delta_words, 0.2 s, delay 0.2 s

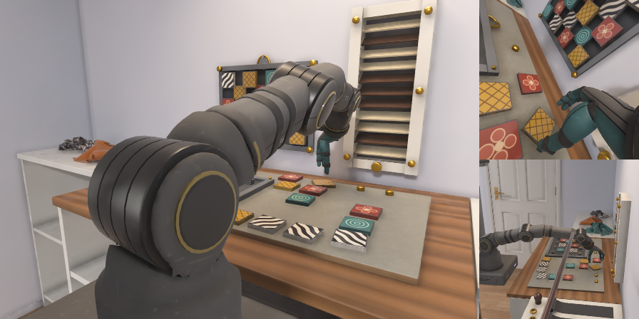R 231 202 848, 0 100 3, 6 -3 100, 66, tips 12 0 104, 18 79 106, 4 78 105. Base. Camera 270, 0 21 98, 100 1 0

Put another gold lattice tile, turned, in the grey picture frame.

R down 15 away 2 close 1t500499500i500500500m500500500
